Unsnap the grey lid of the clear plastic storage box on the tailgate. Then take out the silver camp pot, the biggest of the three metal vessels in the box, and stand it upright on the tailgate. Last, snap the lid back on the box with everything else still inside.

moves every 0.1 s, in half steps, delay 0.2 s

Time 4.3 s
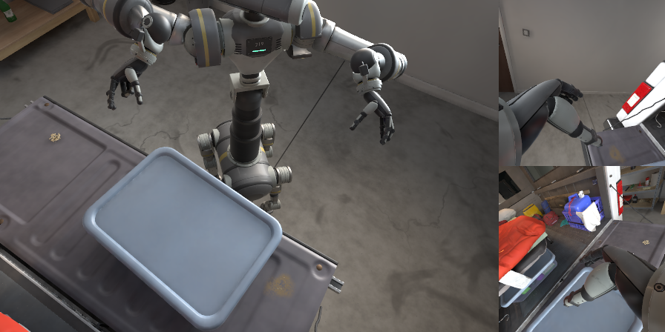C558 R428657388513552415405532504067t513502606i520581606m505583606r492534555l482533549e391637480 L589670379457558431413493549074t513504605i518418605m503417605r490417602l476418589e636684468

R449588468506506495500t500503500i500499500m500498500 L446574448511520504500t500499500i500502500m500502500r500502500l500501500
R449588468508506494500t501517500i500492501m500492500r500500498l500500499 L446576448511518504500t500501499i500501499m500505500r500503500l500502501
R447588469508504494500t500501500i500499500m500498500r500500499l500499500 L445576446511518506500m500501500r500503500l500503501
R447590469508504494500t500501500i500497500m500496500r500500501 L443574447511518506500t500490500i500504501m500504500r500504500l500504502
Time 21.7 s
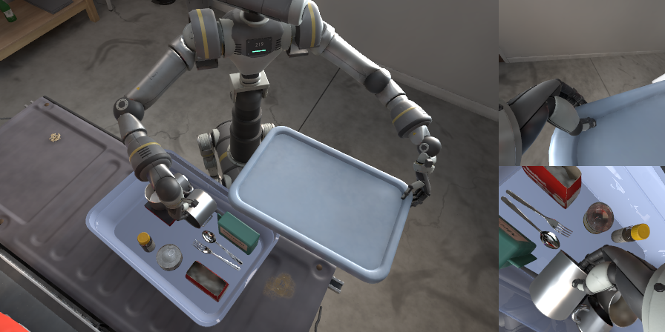C558 R462755363540574554456567441004t513533604i520551605m505548606r492534556l482533550e414697421 L657747371436563457425460553024t516481605i517442606m503447606r490454602l478454591e633702474

Ri496482492l501500498
R499502498m497477485r500500498l501500498
Rr500500498
Rm497477484r500500498l500500498
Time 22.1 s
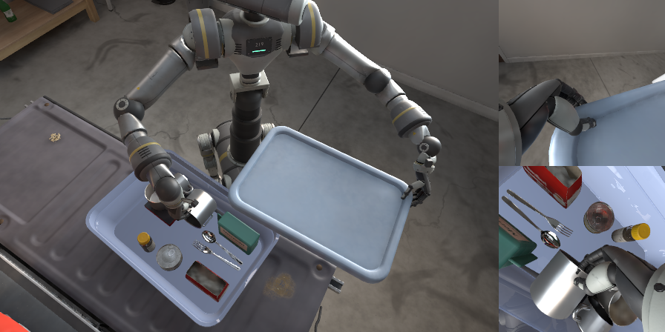C558 R462755363540574555456568441000t512535603i520548604m506546605r492534553l483533547e414697421 L657747372436563457425460553024t516481605i517442606m503447606r490454602l478454591e633702474

hold
R504502498499502503500r500500498l500500498
R508502494502508504500
R515502489503514507500
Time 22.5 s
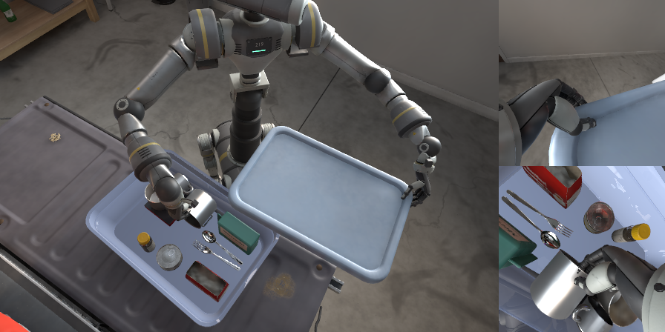C558 R462755363540574554455568441000t512536602i520548604m506546606r492534550l482533545e414697421 L657747372436563457425460553023t516481605i517442606m503447606r490454602l478454591e633702474

R521502484506518508500t507532478r500501498l500501499 Lt495456477i499532486r500503499
R527502481507520510500
R526502480507520510500
R524502480507518510500
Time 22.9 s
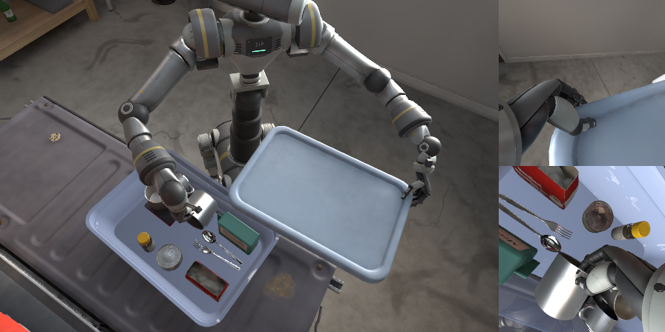C558 R466755360543573553445568451000t510537602i520548604m506546606r492534548l482534544e420698417 L657747372436563457425460553023t516481605i519442606m503447606r490454602l478454591e633702474

R523502483506516508500t510531480i496481491m497476483r499501499l500501499
R521502484506514508500
R518502486503514507500
R513502490500510504500
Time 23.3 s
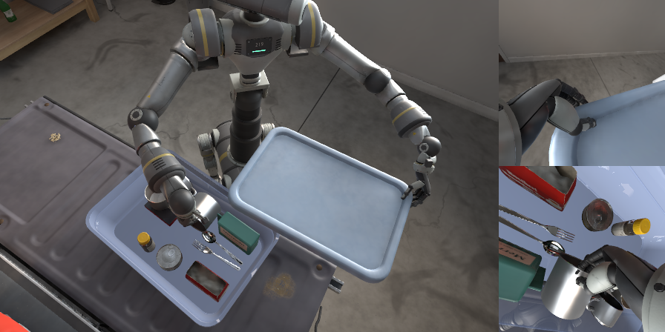C558 R471755356545572553436567463000t511537602i520549605m506545605r491535547l482535543e428699412 L657747372436563456425460553023t516481605i520442606m503447606r490454602l478454591e633702474

R508502494502506504500
R504502498501502502500
hold
hold
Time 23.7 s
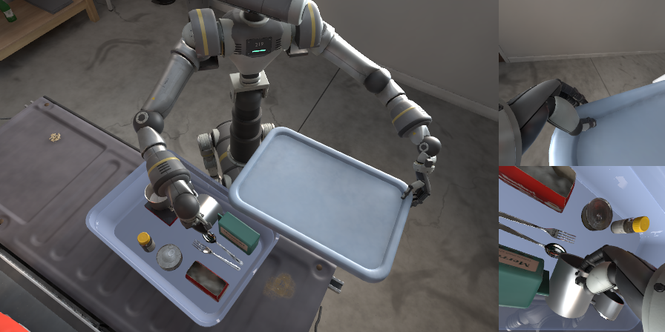C558 R473755355545572552433566467000t511537602i520548604m506545605r491535547l482535542e431699410 L657747372436563456425460553023t516481605i520442606m503447606r490454602l478454591e633702474

R502502499
R503502497
R506502495501500502500
R512504492502500504500
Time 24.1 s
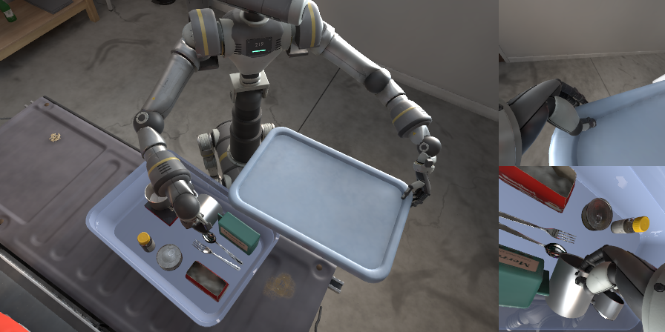C558 R473755355545572552433566467000t511537602i520548605m506545605r491535547l482535542e432699410 L657747372436563456425460553023t516480605i520442606m503447606r490454602l478454591e633702474

R515504489504500505500t510530480i497482490m498477482r500501500
R513504490
R510502493501500502500
hold
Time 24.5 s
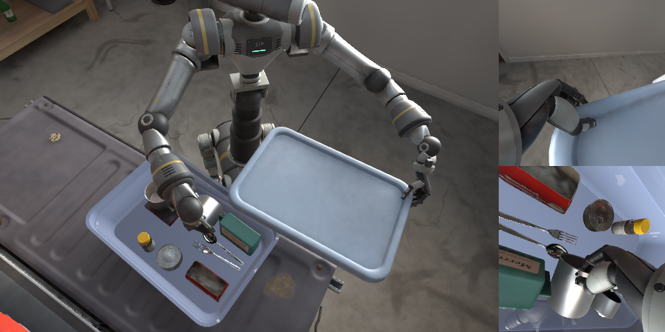C558 R475755353544572555431566469000t512537602i518547604m505545605r491536547l482535542e437698407 L657747371436563456425460553023t516481605i520442606m503447606r490454602l478454591e633702474

R503502501
hold
hold
R499502503
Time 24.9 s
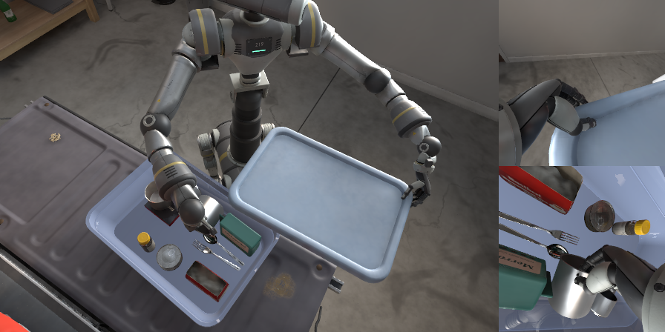C558 R476755353543572555431565469000t512537602i517547604m505545605r491536547l482535542e437698407 L657747372436563456425460553023t516480605i520442606m503447606r490454602l478454591e633702474

R494502507497498499500
R486502513494496496500
R477504517490494493500
R472504521490492492500t507530480
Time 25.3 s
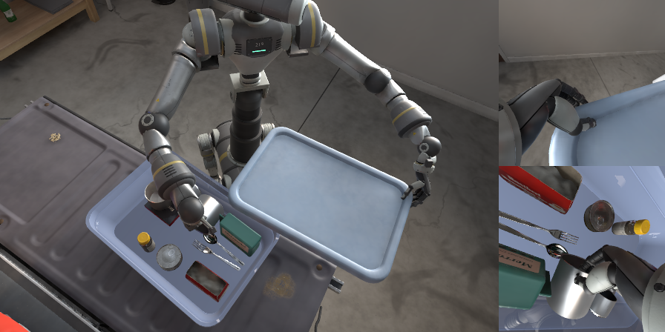C558 R475755354544572554432566466000t513537602i517547604m505545605r491536547l482535542e434698409 L657747371436563456425460553023t516481605i520442606m503447606r490454602l478454591e633702474

R472502521490490492500 Lt494455477i497533485m501520489r501504499
R474502520490486493500
R477504517490484493500
R479504516493484494500
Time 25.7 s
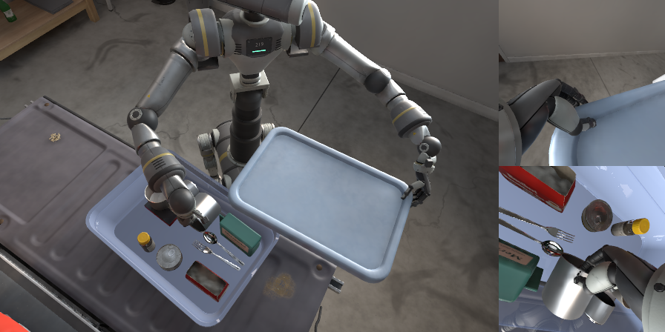C558 R469755358544573552440567457000t514536602i517548604m505545605r491536547l482535542e424698414 L657747371436563456425460553023t516481605i519442606m503446607r490453602l478454591e633702474

R481506515494484496500t505530481m498477481
R486506513495488498500
R491506509497492499500
Rt504529482m498475480
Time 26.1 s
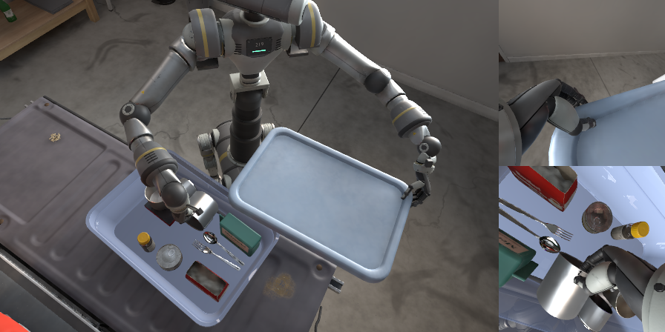C558 R466755360543573553447568448000t514537602i517548604m505545605r491536547l482535542e418698418 L657747371436563456425460553023t516481605i519442606m503446607r490453602l478454591e633702474

hold
hold
R496504500
R490502493
R484498483
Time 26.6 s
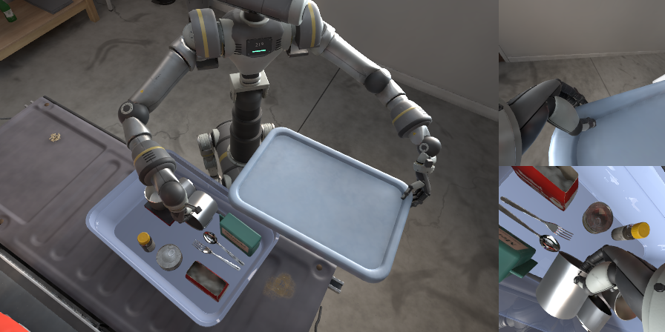C558 R465755360543573553449568448000t514536602i517548604m505545606r491536547l482535542e418698418 L657747371436563456425460553023t516481605i519442606m503446607r490453602l478454591e633702474

R477492473
R474488466
R474482466t503528483m498475479
R480466474
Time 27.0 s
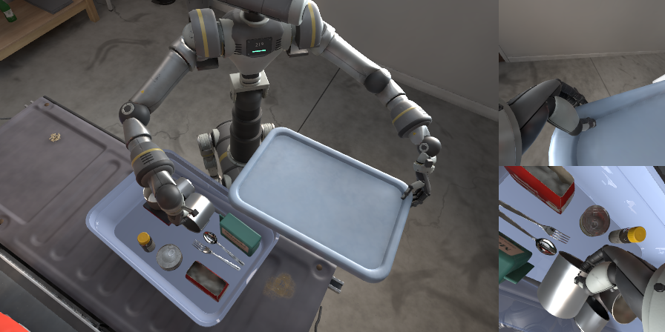C558 R461754356542573554448568448000t513537602i517548604m505545606r491536547l482535542e420697416 L657747371436563456425460553023t516481605i519442606m503446607r490453602l478454591e633702474

R486450482496498502500m498478482
R483440492490496502500t501530482i500483492
R481438502486490502500
R476442511479486503500
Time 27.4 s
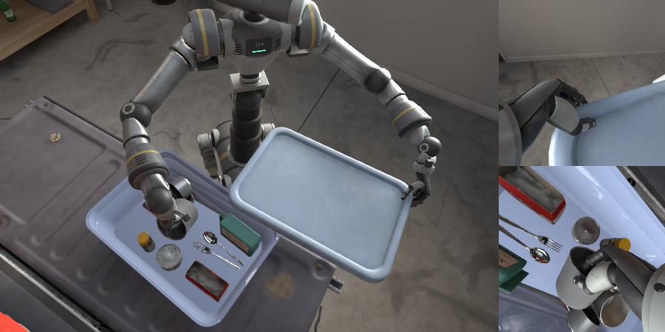C558 R457746351541575552448566446000t515536603i517546603m505542603r491536547l482535542e420692415 L657747371436563456425460553023t516481605i519442606m503446607r490453602l478454591e633702474

R472446517473482503500
R470448520469482505500
R470448522469482505500t500531480m498480484
R471452519471482504500
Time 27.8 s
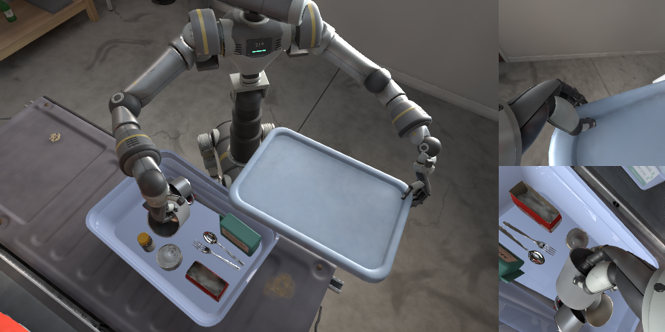C558 R452734353534584543454554430000t515535603i517546603m505542603r491536547l482535542e409687423 L657747371436563456425460553023t516481605i519442606m503446607r490453602l478454591e633702474

R475458518475482503500
R482470513483488501500
R488480508490494502500
hold
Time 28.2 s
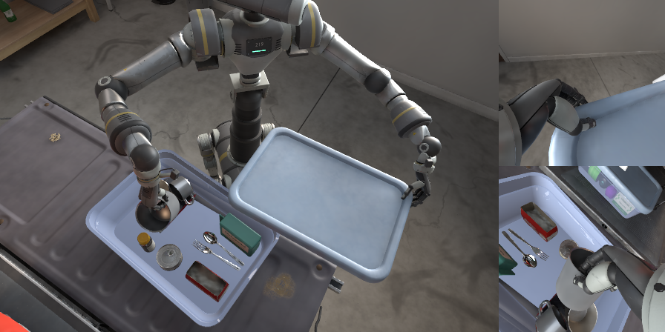C558 R446725356527592528463537415000t514536603i517546604m505542603r491536547l482535542e400682432 L657747371436563456425460553023t516481605i519442606m503446607r490453602l478454591e633702474

R498496501498498501500
Rt499531480
hold
R498498501
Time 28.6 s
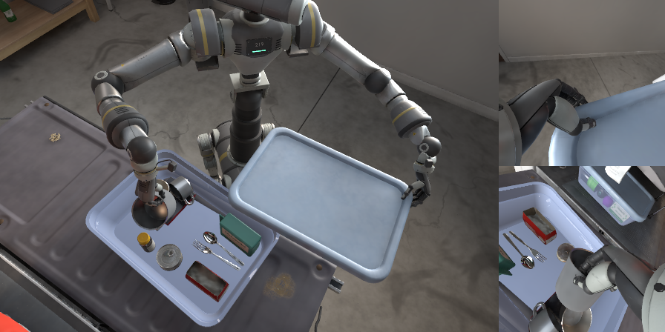C558 R445723357526593526464534413000t514536603i517546604m505542603r491536547l482535542e399682434 L657747371436563456425460553023t516481605i519442606m503446607r490453602l478454591e633702474

R492494506496502502500
R482486513491504504500 Lm501520489r500506498
R464474523484506507500t498531480
R449466532478508510500
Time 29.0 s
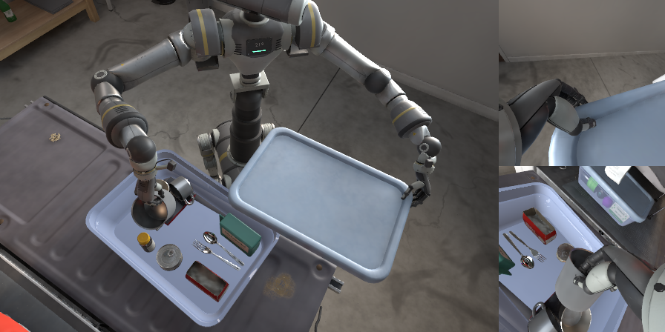C558 R443723358525594524463532413000t514536603i517546604m505542603r491536547l482535542e397681436 L657748371436563456425460553023t516481605i519442606m503446607r490453602l478454591e633702474

R434466543476508511500 Li499532486m503521488r501507497
R423472548474508511500
R415484551474508510500
R412494553477506508500 Lm502520488r501505498
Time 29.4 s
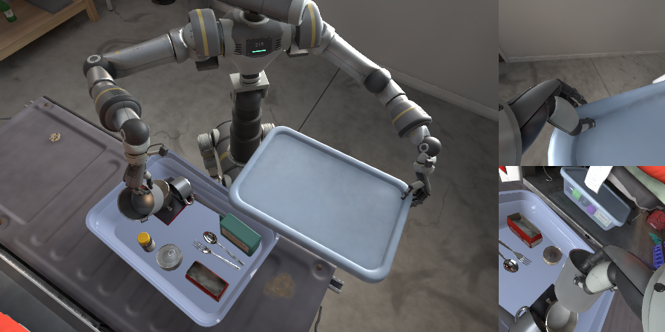C558 R431716365519598507457515411000t514536603i517547604m505542603r491536547l482535542e388672453 L657747371436563456425460553023t515481605i517442606m502447607r489454602l478454591e633702474

R410498554480506509500
R410500554480506509500
R410498554479506507500 Lt497456477i501531487m505521488
R410498554479506507500
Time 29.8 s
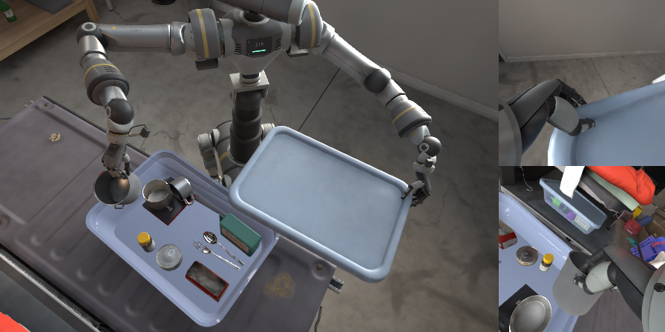C558 R412715375512599489452497412000t514536603i517547604m505542603r491536547l482535542e385659475 L657747371436563456425460553023t514480605i516442606m499448606r489453602l477454591e633702474

R410500554482506508500e509478584
R410500554482506508500 Lm503521488
R409500552481506506500
R410500553481506506500t497530480i499482490m498480484
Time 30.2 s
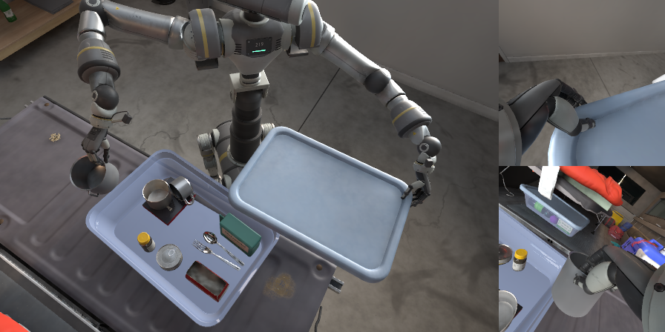C558 R392715386506597475449481416000t514536603i516547604m505542603r491536547l482535542e387653494 L657747371436563456425460553024t515481605i517442606m502446607r489454602l477454591e633702474

R415506549482504508500
R422514546484504507500i499483491
R438530537487504506500t497531480i497487494e505560546
R455546527489504505500e503584536
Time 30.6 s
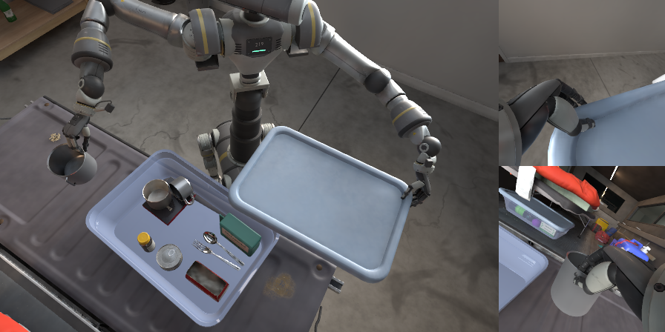C558 R373716397501592462447468421000t513535603i521546604m505543604r491536547l482535542e389656507 L657747371436563456425460553023t514480605i517442606m500447607r489453602l477454591e633702474

R473566514491502504500t499530481i498486493m498478482e504608529
R486580508495502502500e507622521
R495588504495502502500e516626512 Le500496500
R499592503t499529482i496488494e525622506
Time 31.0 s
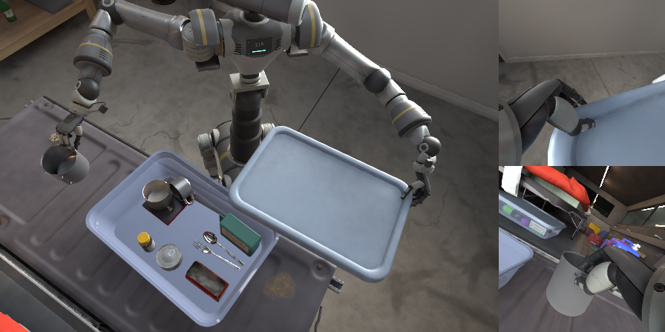C558 R365728402497589455447461425000t512536602i520547604m505544605r491536547l482535542e391678514 L657747371436563456425460553023t514480605i517442606m500447607r489453602l477454591e633702474

R502594499496500502500e530614499
R502592499496500502500e535606495
R500586500495500502500i498484492e536592493
R500576500e535576491
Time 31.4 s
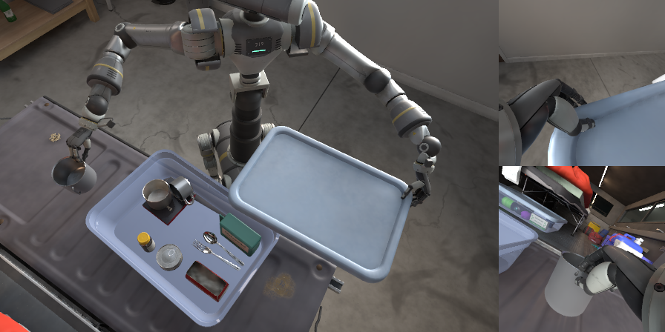C558 R364748402496588453447458427000t511537602i518548604m505544605r491536547l482535542e397702514 L657747371436563456425460553023t514480605i517442606m500447607r489453602l477454591e633702474

R501554502i499482491e526552490
R503534501i500480490e517532494
R501520502e509520496
R500514500t501528483i498485492m498477481e507514497
